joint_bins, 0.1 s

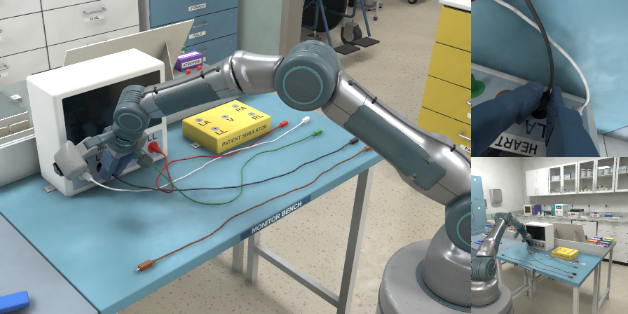R joints -46 52 64 -21 38 40, 640 542 48, 48 17 -86, -33 94 0, 11. Torso joints 48. Base. Camera -559 832 805, 76 -40 -50, -45 -89 3

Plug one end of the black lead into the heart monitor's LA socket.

129 130 123 129 130 126 0 128 128 128 128
